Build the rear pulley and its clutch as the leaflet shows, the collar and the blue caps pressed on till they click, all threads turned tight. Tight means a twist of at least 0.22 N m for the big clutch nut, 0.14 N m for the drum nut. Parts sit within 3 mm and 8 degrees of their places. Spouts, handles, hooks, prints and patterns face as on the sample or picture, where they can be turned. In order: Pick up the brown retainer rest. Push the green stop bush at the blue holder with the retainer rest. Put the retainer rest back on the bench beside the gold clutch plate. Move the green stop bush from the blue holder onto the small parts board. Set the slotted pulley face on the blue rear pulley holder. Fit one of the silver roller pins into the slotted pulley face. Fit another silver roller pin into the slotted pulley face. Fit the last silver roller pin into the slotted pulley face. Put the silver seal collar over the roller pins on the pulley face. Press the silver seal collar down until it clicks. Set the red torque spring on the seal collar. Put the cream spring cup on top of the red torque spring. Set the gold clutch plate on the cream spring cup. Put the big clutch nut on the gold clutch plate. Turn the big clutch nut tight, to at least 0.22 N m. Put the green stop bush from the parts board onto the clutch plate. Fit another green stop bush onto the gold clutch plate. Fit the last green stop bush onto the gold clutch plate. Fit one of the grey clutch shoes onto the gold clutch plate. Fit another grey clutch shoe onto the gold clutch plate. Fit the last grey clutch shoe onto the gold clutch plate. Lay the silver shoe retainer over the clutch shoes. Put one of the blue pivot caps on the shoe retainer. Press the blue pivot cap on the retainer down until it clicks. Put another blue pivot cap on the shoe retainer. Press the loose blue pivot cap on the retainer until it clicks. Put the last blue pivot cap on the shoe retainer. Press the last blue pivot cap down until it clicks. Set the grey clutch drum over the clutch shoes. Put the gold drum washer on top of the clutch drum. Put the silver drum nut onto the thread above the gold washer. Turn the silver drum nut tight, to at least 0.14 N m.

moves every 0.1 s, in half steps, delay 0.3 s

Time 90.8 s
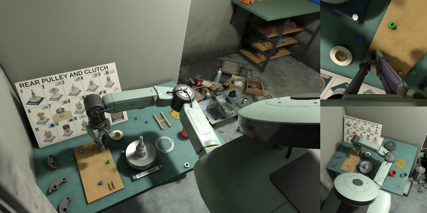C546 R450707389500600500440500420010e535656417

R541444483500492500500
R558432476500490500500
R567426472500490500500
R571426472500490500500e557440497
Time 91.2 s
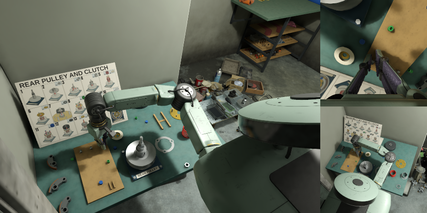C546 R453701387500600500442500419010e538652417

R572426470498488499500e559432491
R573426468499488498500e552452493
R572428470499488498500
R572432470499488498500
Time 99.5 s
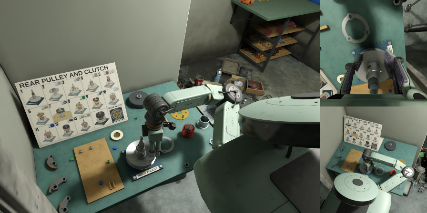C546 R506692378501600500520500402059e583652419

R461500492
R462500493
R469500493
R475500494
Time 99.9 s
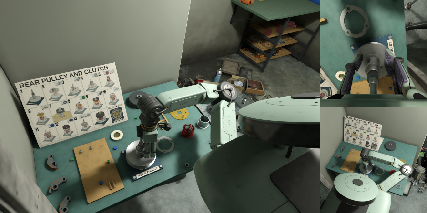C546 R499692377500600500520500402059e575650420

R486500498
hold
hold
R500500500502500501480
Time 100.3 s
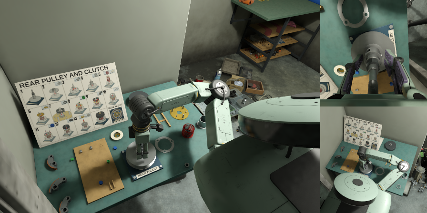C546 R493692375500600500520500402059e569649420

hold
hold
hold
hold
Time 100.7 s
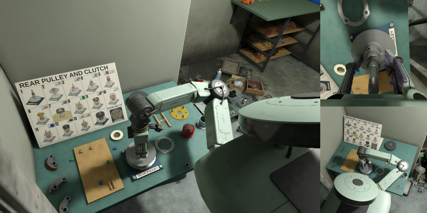C546 R493692376500600501520501402051e569649420

hold
R500500500500500500493
R500500500500494500500
R500500500500490500500
R500500500498486499500
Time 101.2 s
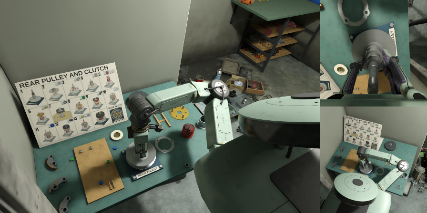C546 R493692375500600501520501402044e569649420

R500500500498486499500
hold
R500500500500498500514
hold
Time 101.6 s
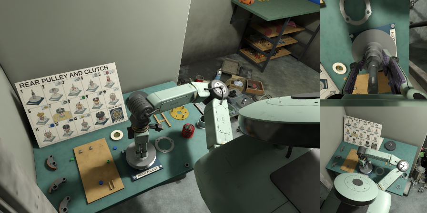C546 R493692375500600501527501404044e569650421

hold
hold
hold
hold
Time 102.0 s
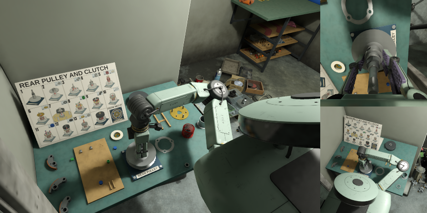C546 R493692375500600501529501404053e568650421

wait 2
R500486500
R500470500
R500448500e500472494
R500430500e499460489
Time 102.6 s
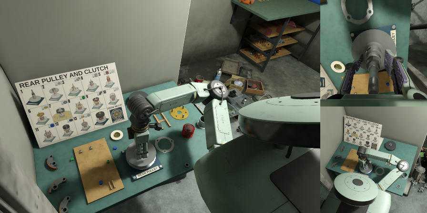C546 R493692375500600500529500404058e568650421

R500416500e495456488
R496416499e490456486
R483430501500508500500
R467450505500518500465
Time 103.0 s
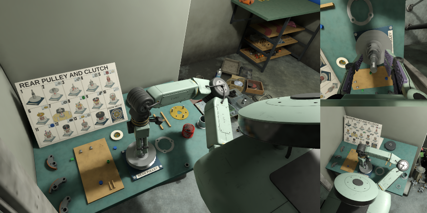C546 R493679376500600501529501404058e568642419

R443488510500530500500
R423524512500540500500
R416550514500542500500
R416562514500542500500
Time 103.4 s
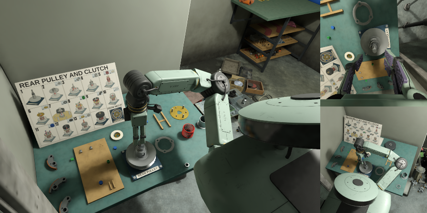C546 R488666376500600500520500402054e562634415

R414566513501544502500
R414568513501544502500
R415570512501544502500
R417570512499542502500
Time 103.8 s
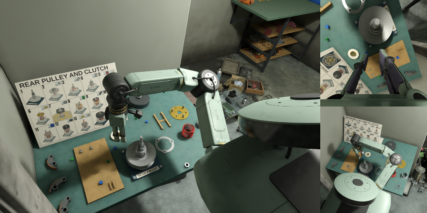C546 R469676379501600500488500401023e548634414

R419564513499540502500
R425560513501538502500
R443548508501530502500
R465530504501518502500
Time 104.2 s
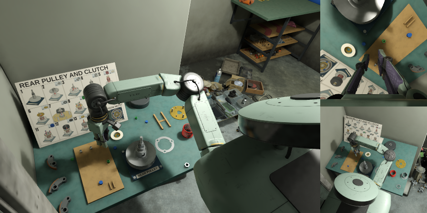C546 R451691382501600500457500410023e534638412

R482514503501510502500e489498495
hold
hold
hold
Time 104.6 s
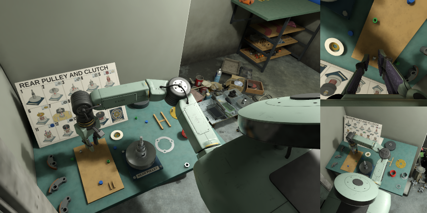C546 R440699383500600500440500420023e526641409

hold
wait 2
R500508500
R500516500
R500524500
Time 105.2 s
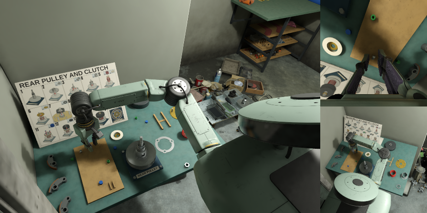C546 R440700383500600501440500420023e527640409

R498530499499498498500
R498526499
R498518499500500500500
R500508500
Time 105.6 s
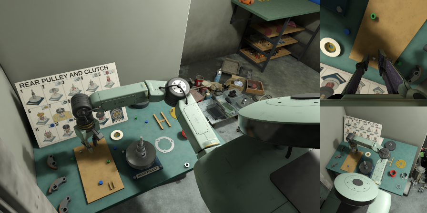C546 R440704383500600500440500420023e526643410

hold
hold
hold
R500500500500500500489
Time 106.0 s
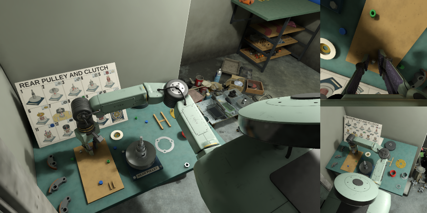C546 R440707383500600500440500420023e526644410

hold
hold
hold
hold
hold
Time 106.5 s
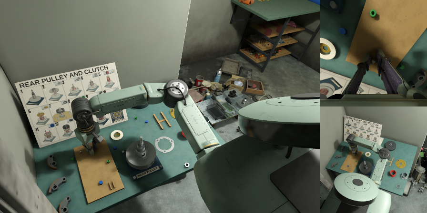C546 R440707383500600500440500420012e526644410

hold
hold
R500500500500500500503
hold
R500500500500500500497
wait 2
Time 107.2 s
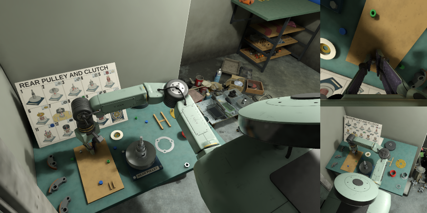C546 R440707383500600500440500420015e526644410

hold
R500500500500500500497
hold
hold
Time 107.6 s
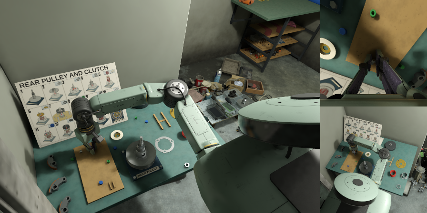C546 R440707383500600500440500420011e526644410

hold
hold
hold
R502494499500504500500
R509486499500510500500
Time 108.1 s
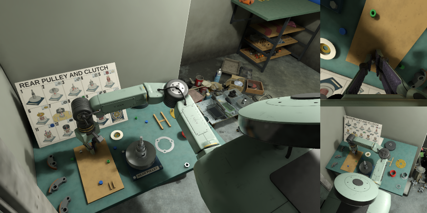C546 R439707383500600500440500420010e526644410

R523476494500526500500
R538470491500546500500
R556466488500566500500e545490516
R565466484500580500500e553494518
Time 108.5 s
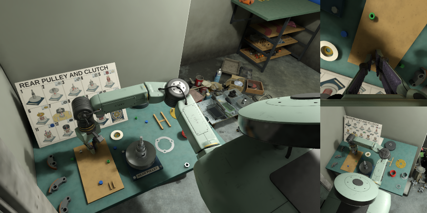C546 R442704383500600500432500426010e528642410

R572468484498588499500e555496517
R572468484499590498500e557484511
R572468484499588498500e555492511
R572468484501588498500e556490509
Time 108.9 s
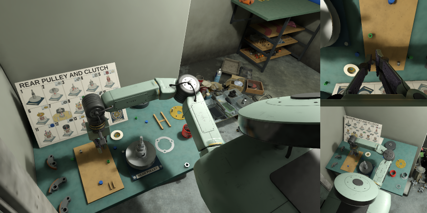C546 R456697380499600500403500475010e539639414

R572470482501588498500e556496509
R570470484499586498500e555492504
R559484487498572499500e551484499
R545500489501556498500e537496503
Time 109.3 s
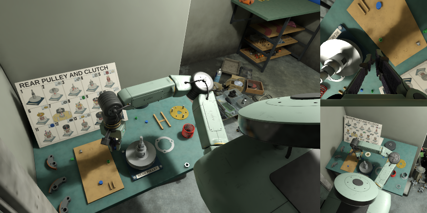C546 R471690376500600501408499540010e552637416

R530514492499534498500e515526511
R515522498498516499500e507530511
R508520500
R504510499
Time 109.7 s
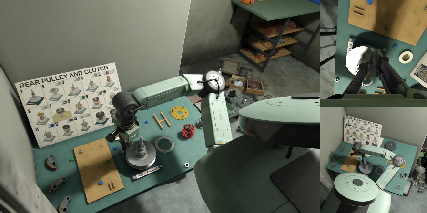C546 R482689374500600500434500575010e561637417

R502504499
hold
hold
hold
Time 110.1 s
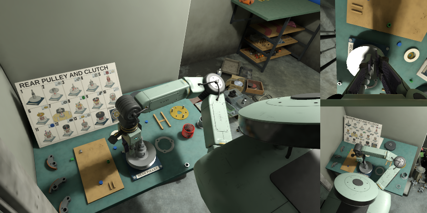C546 R483692373500600500435500576010e562640418

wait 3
R502500501
R504500501
R506500500
R509500499
R511498499
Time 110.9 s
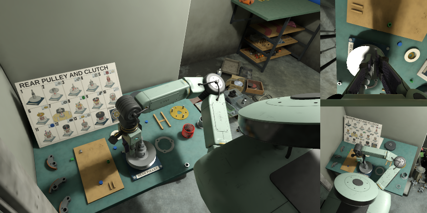C546 R483692374500600500435500576010e562640418

R511498499
R508500500
R506500500501500498500
hold
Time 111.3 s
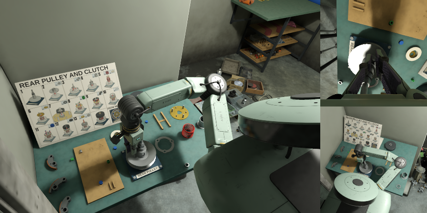C546 R485692373500600500435500576010e564640418

hold
hold
R504498499500500500495
hold
hold
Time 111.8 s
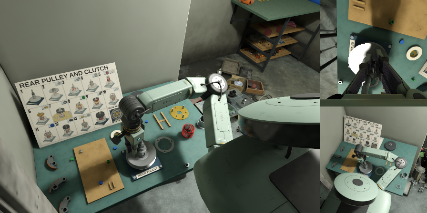C546 R486692374500600500435500576010e564640418

hold
hold
hold
R504500501
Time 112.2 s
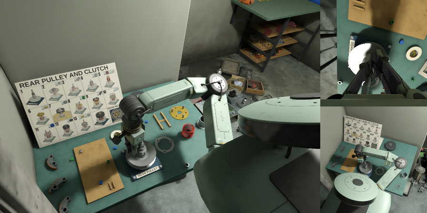C546 R486692374499600500435499576010e565640418

hold
R503500503
hold
R505500506
hold
R505500506
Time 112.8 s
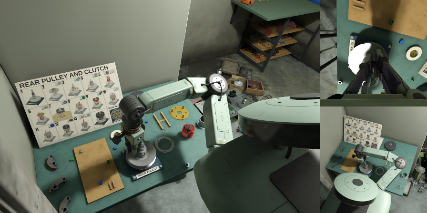C546 R486692374499600500435500576010e565640418

R504500507
hold
hold
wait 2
R503500509
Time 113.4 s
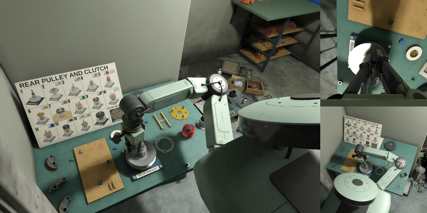C546 R486692374499600499435500576010e565640418

hold
R505500512
hold
hold
R504500514
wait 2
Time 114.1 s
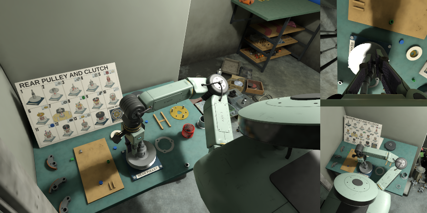C546 R486692374499600499436500576009e565640418

hold
hold
hold
R502498501
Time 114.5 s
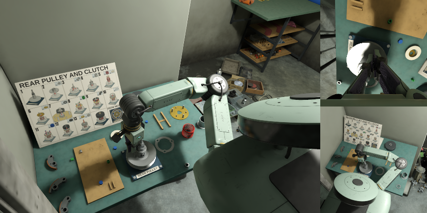C546 R485692375499600499436500576000e565641418

R500500500
R500500500
hold
R500500500500500500500
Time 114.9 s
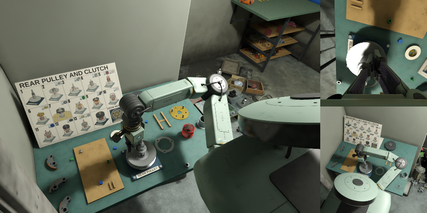C546 R485692375499600500435500576000e565640418

hold
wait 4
R494500498
R489500495
R486500491500498500500
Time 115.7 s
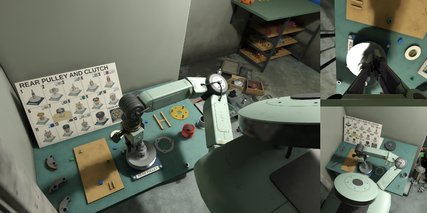C546 R485692375500600500435500576000e565640418

R486500490500492500540
R495502484500482500540
R506502481500474500540
R510502480500470500540
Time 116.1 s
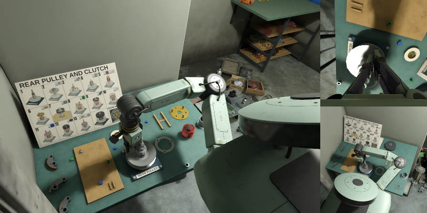C546 R483692374500600500434500575000e561640418

R511502478500468500540
R513502479500468500540
R514500481500468500540
R517500486500468500540
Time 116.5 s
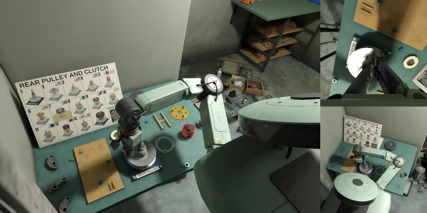C546 R484692370500600500421500561003e559642418

R520500489500466500536
R522500490500468500500
R522500490500470500500
R517500491501474498500
